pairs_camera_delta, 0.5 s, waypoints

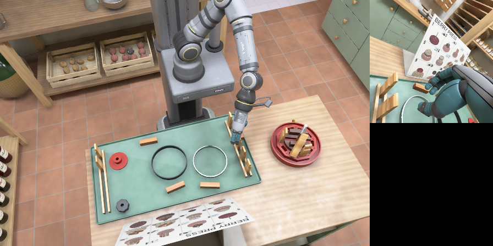R 195 56 1072, 3 65 76, -47 68 -56, 25, tips 12 21 104, 20 58 106, 6 58 105. Base. Camera 1128, -5 -52 -85

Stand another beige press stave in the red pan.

position x=-213 y=-9 z=-5 rotation rx=+4.4 ry=+10.2 rz=+15.2 grip=+1 thumb thumb_x=+0 thumb_y=+0 thumb_z=+0 middle middle_x=+0 middle_y=+0 middle_z=+0 | base forward=+0 left=+0 turn_left=+0.0
